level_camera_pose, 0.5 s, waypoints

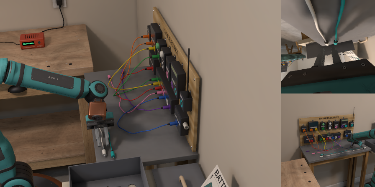R -181 1049 1338, 16 57 -81, 98 0 19, 22. Camera 1088, -2 52 85, 100 3 0
R455762584516557419598500519022

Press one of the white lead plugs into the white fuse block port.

R455767582516557419598500519022
